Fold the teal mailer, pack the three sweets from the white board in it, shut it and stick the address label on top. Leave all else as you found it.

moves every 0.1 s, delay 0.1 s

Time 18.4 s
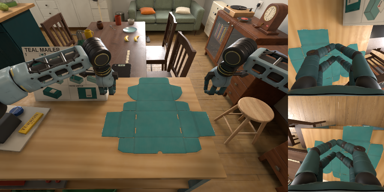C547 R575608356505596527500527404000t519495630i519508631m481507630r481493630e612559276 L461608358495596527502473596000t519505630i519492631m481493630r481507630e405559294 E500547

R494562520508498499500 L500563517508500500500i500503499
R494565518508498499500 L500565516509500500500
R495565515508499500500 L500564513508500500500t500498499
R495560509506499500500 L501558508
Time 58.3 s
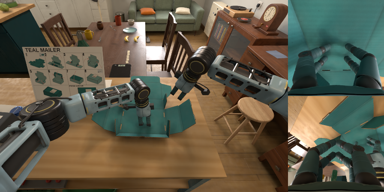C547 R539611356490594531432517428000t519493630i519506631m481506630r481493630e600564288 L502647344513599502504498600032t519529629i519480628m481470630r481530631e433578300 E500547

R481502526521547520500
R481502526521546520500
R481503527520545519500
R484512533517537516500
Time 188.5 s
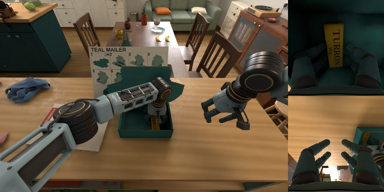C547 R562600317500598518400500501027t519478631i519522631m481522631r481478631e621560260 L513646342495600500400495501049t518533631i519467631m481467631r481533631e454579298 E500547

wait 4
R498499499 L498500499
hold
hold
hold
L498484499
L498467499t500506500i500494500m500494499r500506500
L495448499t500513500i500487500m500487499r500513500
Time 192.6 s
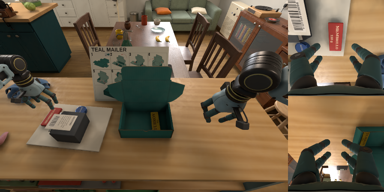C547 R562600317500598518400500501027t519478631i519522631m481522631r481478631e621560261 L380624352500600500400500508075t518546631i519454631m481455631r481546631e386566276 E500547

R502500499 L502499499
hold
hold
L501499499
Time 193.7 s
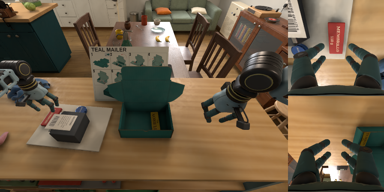C547 R562600317500598518400500501027t519478631i519522631m481522631r481478631e621560260 L381632352500600499400500509053t518536631i519467631m481466631r481533631e387569276 E500547

L501532498
L501519498
hold
hold
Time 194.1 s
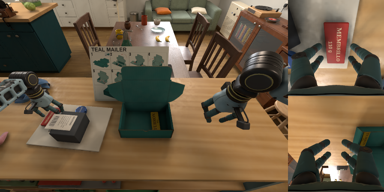C547 R562600317500598518400500501027t519478631i519522631m481522631r481478631e621560260 L381644352500600499400500509069t518543631i519458631m481457631r481542631e389572277 E500547

Lt500494500i500506500m500505500r500494500
L500500499t500488500i500512500m500511500r500488500
Lt500488500i500512500m500511500
Lt500490500i500511500m500512500r500489500
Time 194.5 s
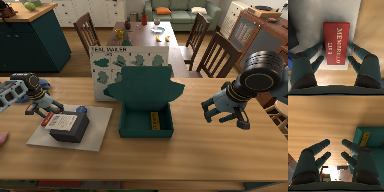C547 R562599317500598518400500501027t519478631i519522631m481522631r481478631e621560260 L381644352500600499400500509055t518535631i519464631m481463631r481536631e389572278 E500547

Lt500496499i500506499m500506499r500494499
Lt500484496i500526493m500525493r500475493
Lt500471489i500543481m500542482r500458481
Lt500466486i500550474m500549475r500452475
Lm500548475r500453475
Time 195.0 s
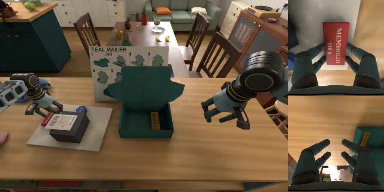C547 R562599317500598518400500501027t519478631i519522631m481522631r481478631e621560260 L381644352500600500400500509045t518530630i519468631m481468631r481530631e389572278 E500547

Lt500468487i500549473
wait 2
L500486499
L501471499
L501453499
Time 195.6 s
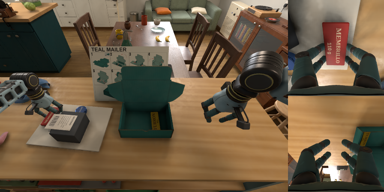C547 R562599317500598518400500501027t519478631i519522631m481522631r481478631e621560260 L381643352500600499400500509045t518529630i519468631m481468631r481530631e389572277 E500547

L504442498
L519442497
L538449495
L559461492500499500500
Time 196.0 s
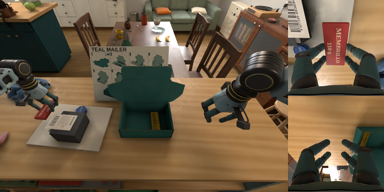C547 R563599317500598518400500501027t519478631i519522631m481522631r481478631e622560260 L385625352500600500400500509045t518529630i519468631m481468631r481530631e385566275 E500547

L574473490
L583484488e504498506
L586491486500498499500
L588497485
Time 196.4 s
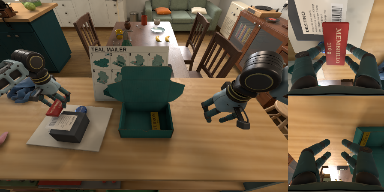C547 R562600317500598517400500501027t519478631i519522631m481522631r481478631e621560260 L405619349499600500400499508045t518529630i519468631m481468631r481530631e385565274 E500547

L588500485499498499500
L589502485499498499500
L589503486499498499500
L589504486500498499500e533509530
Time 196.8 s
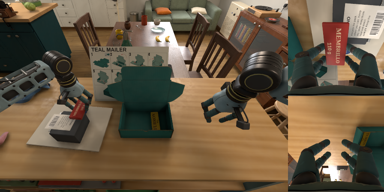C547 R562600317500598518400500501027t519478631i519522631m481522631r481478631e621560260 L431619345499600500400499506045t518529630i519468631m481468631r481530631e389567279 E500547

L588504487500498499500e539508532
L588504490500498499500e545507533
L588504493500498499500
L588505497
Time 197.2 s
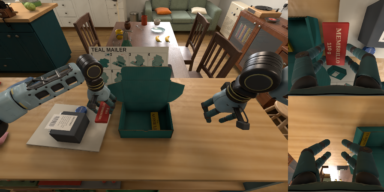C547 R562600317500598518400500501027t519478631i519522631m481522631r481478631e621560260 L458621341499600500400499503045t518529630i519468631m481468631r481530631e400570289 E500547

L587506501500498499500
L587507506
L582508509
L561506507501499499500
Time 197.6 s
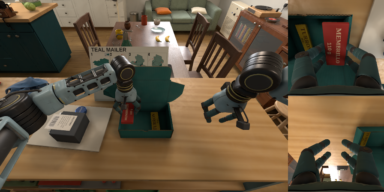C547 R562600317500598518400500501027t519478631i519522631m481522631r481478631e621560260 L488623342499600499400499501045t518529630i519468631m481468631r481530631e425572300 E500547

hold
hold
hold
hold
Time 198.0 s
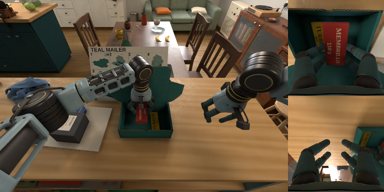C547 R562600317500598518400500501027t519478631i519522631m481522631r481478631e621560260 L497624343500600500400500501045t518529630i519468631m481468631r481530631e433573301 E500547

hold
hold
L500499499
L499509499
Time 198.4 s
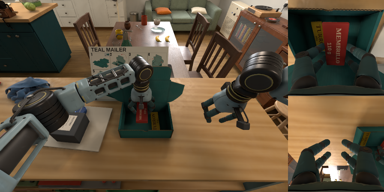C547 R562600317500598518400500501027t519478631i519522631m481522631r481478631e621560260 L497624343500600500400500501045t518529630i519468631m481468631r481530631e433573301 E500547

L499526498
L499542497
L499551497e505518495
L499548497
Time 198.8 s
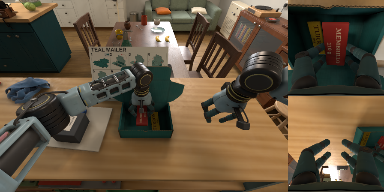C547 R562600317500598518400500501027t519478631i519522631m481522631r481478631e621560260 L497634343500600500400500501045t518529630i519468631m481468631r481530631e434577300 E500547

L499541497
L499529498t500483496i500528491m500527492r500474492
L499517498t500499500i500499500m500499500r500499500
Lt500502500i500498500m500498500r500502500
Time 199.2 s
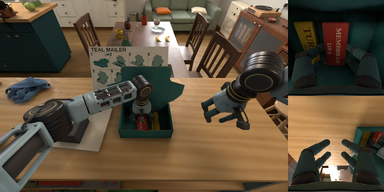C547 R562600317500598518400500501027t519478631i519522631m481522631r481478631e621560260 L497645343500600500400500501045t518530630i519468631m481468631r481530631e435580299 E500547

Lt500504500i500496500m500496500r500504500
Lt500507500i500495500m500495500r500507500
Lt500507500i500495500m500495500r500508500
Lt500504500i500498500m500497500r500505500
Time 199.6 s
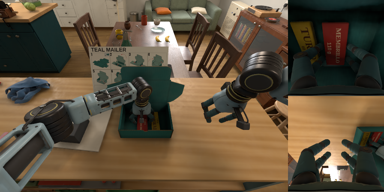C547 R562600317500598518400500501027t519478631i519522631m481522631r481478631e621560260 L497646343500600500400500501058t518537630i519462631m481463631r481536631e435581298 E500547

Lr500502500
Lt500500501
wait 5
R498499499 L498500499
hold
hold
L498499499m500501500
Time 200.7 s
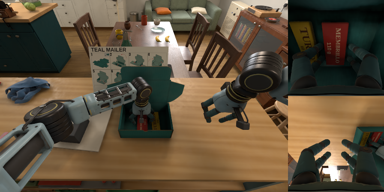C547 R562600317500598518400500501027t519478631i519522631m481522631r481478631e621560260 L497646343500600500400500501060t518538631i519462631m481462631r481538631e435581298 E500547

hold
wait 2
L499484499
L499468499t500506500i500494500m500494500r500506500
L497449498t500507500m500493500
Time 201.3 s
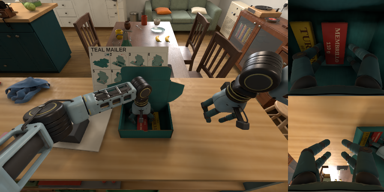C547 R562600317500598518400500501027t519478631i519522631m481522631r481478631e621560260 L497644343500600500400500501060t518538631i519462631m481462631r481538631e435581298 E500547

L492439496m500494500
L470442492
L447452488e448482494
L425467488e434486485
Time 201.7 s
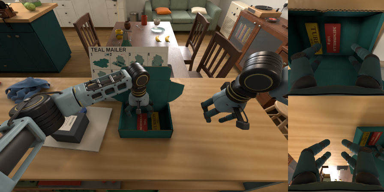C547 R562600317500598518400500501027t519478631i519522631m481522631r481478631e621560260 L493627342501600500400501501072t518545631i519456631m481456631r481544631e430575300 E500547

L413479491
L407488497
L406493504
L408497513
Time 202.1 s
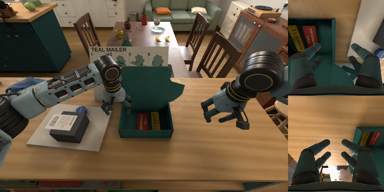C547 R562600317500598518400500501027t519478631i519522631m481522631r481478631e621560260 L464620341501600501400501501072t518545631i519456631m481456631r481544631e405571292 E500547

L409499521
L411503528
L412506532
L412510533500501501500e490493493
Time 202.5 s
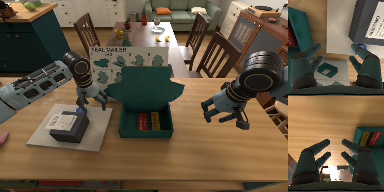C547 R562600317500598518400500501027t519478631i519522631m481522631r481478631e621560260 L440620347501600500400501501072t518545631i519456631m481456631r481544631e396570286 E500547

L417513531
L438510522
L463507511
hold
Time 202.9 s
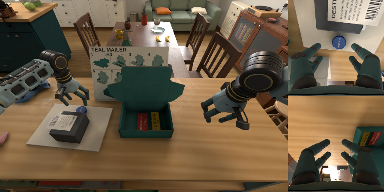C547 R562600317500598518400500501027t519478631i519522631m481522631r481478631e621560260 L417624356501600499400501502072t518545631i519456631m481456631r481544631e394568283 E500547

hold
hold
hold
hold
hold
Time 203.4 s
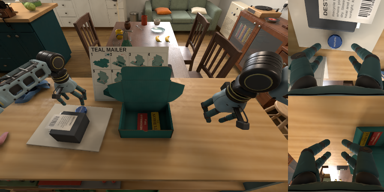C547 R562600317500598518400500501027t519478631i519522631m481522631r481478631e621560260 L415625357500600500400500502072t518545631i519456631m481456631r481544631e393568283 E500547

L501499499
hold
L502499500
hold
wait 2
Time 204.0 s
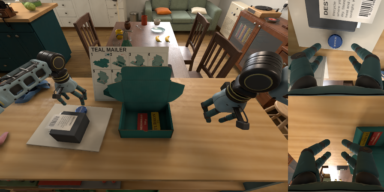C547 R562600317500598518400500501027t519478631i519522631m481522631r481478631e621560260 L415624357500600500400500502072t518545631i519456631m481456631r481544631e393568284 E500547

hold
L501517498t500497500i500506500m500505500r500494500
L502534498t500485499i500524498m500524498r500476498
L502547497t500495500i500509500m500509500r500491500
R500500499 L502547498t500501500i500496500m500497500r500504500
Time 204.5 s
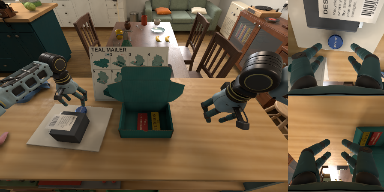C547 R562600317500598518400500501027t519478631i519522631m481522631r481478631e621560260 L415628357500600500400500502062t518540631i519462631m481462631r481538631e394569284 E500547

L501540498
L500532498
L500520498
hold
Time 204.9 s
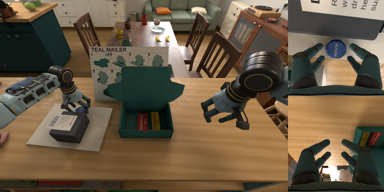C547 R562600317500598518400500501027t519478631i519522631m481522631r481478631e621560260 L416643357500600499400500502065t518541631i519459631m481460631r481540631e396575284 E500547

hold
Lt500494500i500506500m500506500r500494500
Lt500488500i500512500m500512500r500488500
Li500512500r500488500
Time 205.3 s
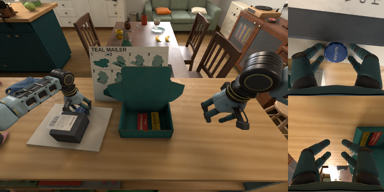C547 R562600317500598518400500501027t519478631i519522631m481522631r481478631e621560260 L416644357500600500400500502065t518540631i519459631m481460631r481541631e396575284 E500547

Lt500488500i500512500m500512500r500488500
Lt500495499i500507499m500507499r500493499
Lt500483495i500526492m500525492r500476492
Lt500471488i500543480m500541480r500460481
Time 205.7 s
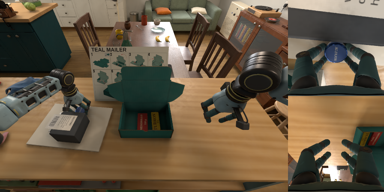C547 R562600317500598518400500501027t519478631i519522631m481522631r481478631e621560260 L416644357500600500400500502044t519530631i519470631m481471631r481528631e396576284 E500547

Lt500466485i500549472m500547473r500455474
Lt500468485r500457475
Lt499469486
Lr500458476
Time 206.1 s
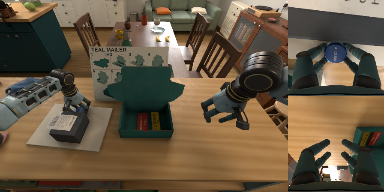C547 R562600317500598518400500501027t519478631i519522631m481522631r481478631e621560260 L416644357500600500400500502040t520527630i519471631m481473631r481525630e396576284 E500547

hold
hold
L500486499
L500471499
L500452499
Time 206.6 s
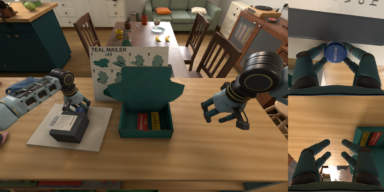C547 R562600317500598518400500501027t519478631i519522631m481522631r481478631e621560260 L416643357500600500400500502040t519527630i519471631m481473631r481525630e396575284 E500547

L502440498500501500500e492477500
L510435495500508500500
L520437489500517500500
L539453480499531500500
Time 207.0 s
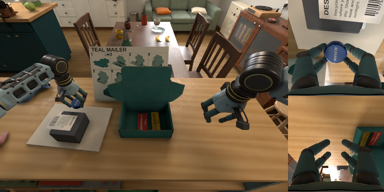C547 R562600317500598518400500501027t519478631i519522631m481522631r481478631e621560260 L417626356500600501400500505040t519527630i519471631m481473631r481525630e393569283 E500547

L556471472499543500500
L570488466499551500500
L578498463499554500500
L582504462499554500500e517503515
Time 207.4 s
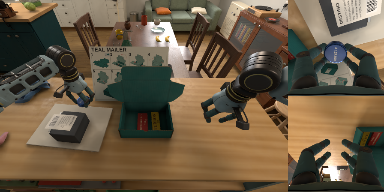C547 R562600317500598517400500501027t519478631i519522631m481522631r481478631e621560260 L436616347500600501415499553040t519527630i519471631m481473631r481525630e393567284 E500547

L584506464499555500500e525506520
L586508472499556499500e535506526
L587510482499556499500e547507531
L587515495499553499500e558507533
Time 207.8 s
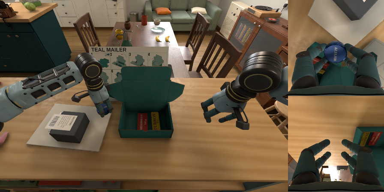C547 R562600317500598518400500501027t519478631i519522631m481522631r481478631e621560261 L459618339499600500452500587040t519527630i519471631m481473631r481525630e399568288 E500547

L581518506500547499500
L560516507500533499500
L535510505501519499500
hold
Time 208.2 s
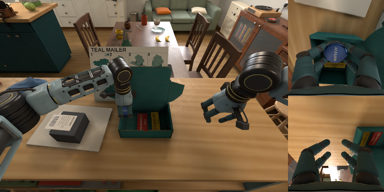C547 R562600317500598517400500501027t519478631i519522631m481522631r481478631e620560260 L482624339499600499498501600040t519527630i519471631m481473631r481525630e418570298 E500547

hold
hold
hold
L500517499
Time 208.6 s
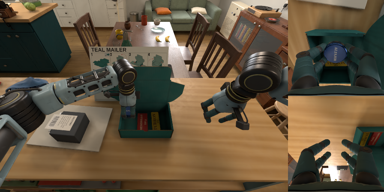C547 R562600317500598518400500501027t519478631i519522631m481522631r481478631e621560260 L484624340500600500501500600040t519527630i519471631m481473631r481525630e419571299 E500547

L500535499
L500549498
L500552498
L500546498
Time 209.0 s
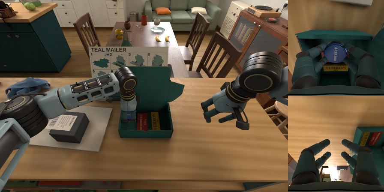C547 R562600317500598518400500501027t519478631i519522631m481522631r481478631e621560260 L484634340500600500500500600040t519527630i519471631m481473631r481525630e420574298 E500547

L500537499t500476492i500540482m500537483r500466485
L500523499t500492498i500515496m500514496r500488496
L499512499t500501500i500499500m500499500r500501500
Lt500503500i500497500m500497500r500503500
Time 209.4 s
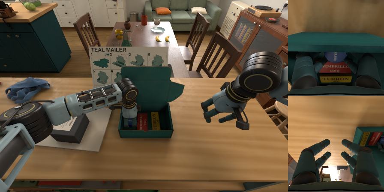C547 R562600317500598518400500501027t519478631i519522631m481522631r481478631e621560260 L484645340500600500500500600042t519528630i519470631m481473631r481526630e422579296 E500547

L499501499500501500500t500504500i500495500m500495500r500504500
Lt499507501i500494500m500493500r500508501
Lt499507501i500494500m500492500r500509501
Lt499503501i500498500m500496500r500506501
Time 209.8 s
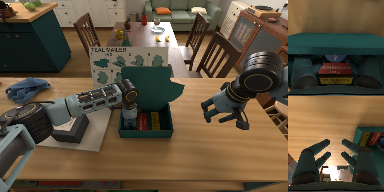C547 R562600317500598518400500501027t519478631i519522631m481522631r481478631e621560260 L484646340500600500501500600055t519535631i519464631m481466631r481533631e422580296 E500547

Li500501500
Lt500499500
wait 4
L498499498
hold
hold
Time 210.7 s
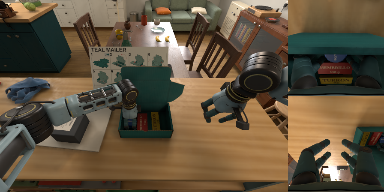C547 R562600317500598518400500501027t519478631i519522631m481522631r481478631e621560260 L484646340500600500501500600055t518535631i519464631m481464631r481536631e422580296 E500547

hold
hold
R491501508501483501500 L499486499
R482502517502465502500 L499470499
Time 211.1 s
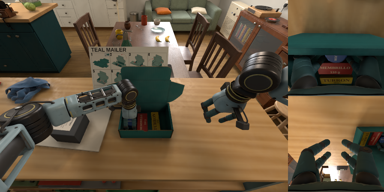C547 R562600317500598518400500501027t519478631i519522631m481522631r481478631e621560260 L484646340500600500501500600055t518535631i519464631m481464631r481536631e422580296 E500547

R474503525503450502500e490504520 L499452500
R471503528503444503500 L498440499500500499500t500494500i500506500m500506500r500494500
R470503530504442503500 L489432496500500495500t500488500i500512500m500512500r500488500e479472501
R469503530504441503500 L477429492500500490500t500488500i500512500m500512500r500488500
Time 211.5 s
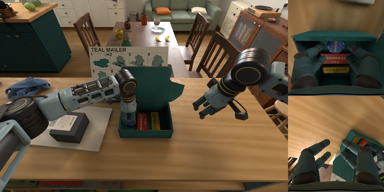C547 R554601325487598516415497447027t519478631i519522631m481522631r481478631e617561267 L483629340501600500501500600045t518530631i519469631m481468631r481531631e418573297 E500547

R469503530504441503500 L461430494500500484500t500496499i500506499m500506499r500494499
R468503530504441503500 L449435498499500480500t500486495i500522493m500522493r500478493
R468503530504441503500 L451446504499500481500t500495499i500508498m500507498r500492498
R469503529505444503500 L461459509499500484500t500484495i500523491m500523492r500477491
